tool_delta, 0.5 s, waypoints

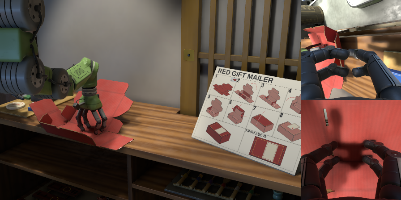R -250 555 1348, 0 100 2, -86 -1 51, 51, tips 18 -33 147, 18 34 147, -18 33 146, -18 -33 147. L -567 449 1462, 46 81 -36, -59 58 57, 0, tips 0 0 147, 18 -11 108, -18 -11 108, -18 11 108. Base. Camera 572, 0 31 95, 100 2 0

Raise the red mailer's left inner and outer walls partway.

R505499515501500500485t500503500i500498502m500500500r500504499 L499500501499500500555t510545507i500467535m500467535r500533535 B500500500
